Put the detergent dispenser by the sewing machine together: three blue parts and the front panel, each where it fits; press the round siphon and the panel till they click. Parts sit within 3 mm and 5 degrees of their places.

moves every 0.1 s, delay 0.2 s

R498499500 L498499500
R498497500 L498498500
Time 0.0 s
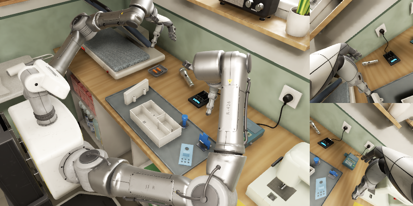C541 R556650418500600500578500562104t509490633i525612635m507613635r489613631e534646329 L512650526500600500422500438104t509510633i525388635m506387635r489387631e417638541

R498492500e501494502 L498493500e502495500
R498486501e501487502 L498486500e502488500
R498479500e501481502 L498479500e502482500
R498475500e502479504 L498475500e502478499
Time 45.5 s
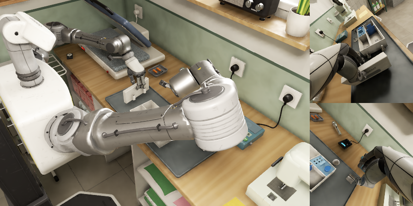C541 R539676436500600501565500576031t515527634i525574635m507575635r489544571e529587337 L476712523500600500426500568016t516466634i526435635m507434635r489453560e373654555

L504486454500509500500t501480493
L503492462500508500500t501480493
L502501475500505500500t501480493
L499506487499503500500t501480493
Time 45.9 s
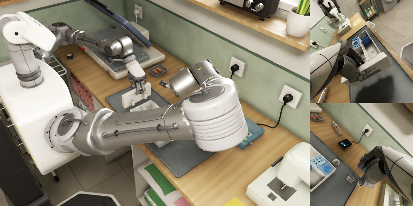C541 R539676435500600501565500576031t515527634i525574635m507575635r489544571e529587337 L478707505500600500435500576016t516466634i526435635m507434635r489453560e380655556

L498504495t501480494
Lt501480494
Lt501480494
Lt501480493m500508497
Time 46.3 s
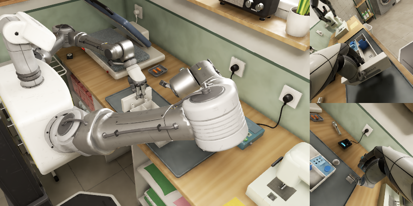C541 R539676435500600501565500576031t515527634i525574635m507575635r489544571e529587337 L479709501500600500438500579016t516466634i526435635m507434635r489453560e384657555

Lt501480493
L500500500t501480493
L500501500t501480493
L499503500t501480493
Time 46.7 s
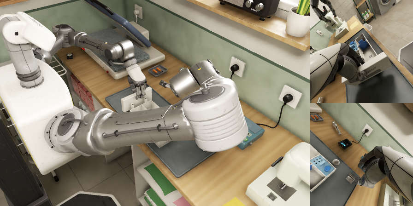C541 R539676435500600501565500576031t515527634i525574635m507575635r489544571e529587337 L479709501500600500438500579016t516466634i526435635m508434635r489453560e384657555

L499504500t501480493
L499505499t501480493
L499506499t502480493m499509496
L499507499t502480493
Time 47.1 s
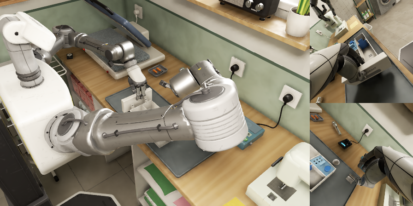C541 R539676435500600501565500576031t515527634i525574635m507575635r489544571e529587337 L479711501500600500438500579016t516466634i526435635m508434635r489453560e384658555

L499506499t502480493
Lt502480493
Lt502480493
Lt502480493
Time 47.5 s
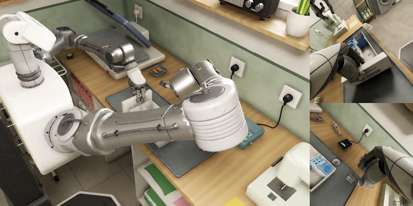C541 R539676435500600501565500576031t515527634i525574635m507575635r489544571e529587337 L479714501500600500438500579016t516466634i526435635m507434635r489453560e384660554

Lt502480493
L499501500t503470488i496516494m499514494
L499506500500499499500t505460480i496521491m498519490
L499510499t505459480i496522491
L499510499t505459479i496523490m498520490
L500509499500500499500t505459480
